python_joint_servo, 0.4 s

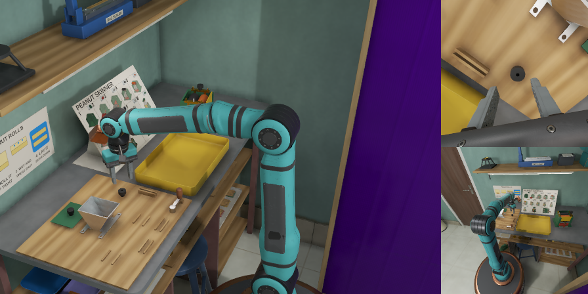R joints -71 0 106 0 74 37, 255 553 82, 1 -1 -100, -56 83 -1, 50. Base. Camera -1182 162 1146, 84 3 -54, 5 -100 2
arm.servo_j([-1.236, 0.000, 1.849, -0.009, 1.296, 0.650])
arm.gripper.move(0.050)
base.move(0.000, 0.000, 0.000)

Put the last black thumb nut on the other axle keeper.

arm.servo_j([-1.249, 0.009, 1.889, -0.002, 1.242, 0.637])
